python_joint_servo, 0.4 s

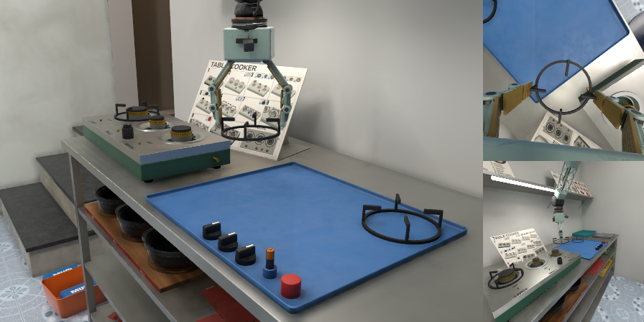R joints 16 47 86 -1 46 -60, 883 -240 154, 1 -1 -100, -70 71 -2, 157. Torso joints 148. Base. Camera 191 -1209 427, 54 79 -30, 83 -56 0
arm.servo_j([0.271, 0.826, 1.503, -0.013, 0.798, -1.042])
arm.gripper.move(0.157)
torso.move(0.148)
base.move(0.000, 0.000, 0.000)

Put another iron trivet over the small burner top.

arm.servo_j([0.169, 0.763, 1.623, 0.000, 0.757, -0.951])
arm.gripper.move(0.147)
